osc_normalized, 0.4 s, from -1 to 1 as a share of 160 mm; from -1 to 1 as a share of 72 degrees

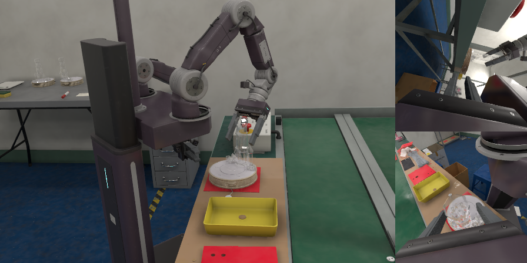R 186 -296 138, -68 -20 -71, -28 96 -1, 85. L 164 -50 1, -17 -99 -1, 1 -1 100, 22. Camera -670 -1304 661, 53 78 -35, 81 -58 -6

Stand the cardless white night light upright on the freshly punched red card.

[0.086, 0.024, 0.090, 0.000, 0.000, 0.000, -0.54, 0.000, 0.000, 0.000, 0.000, 0.000, 0.000, 0.60]
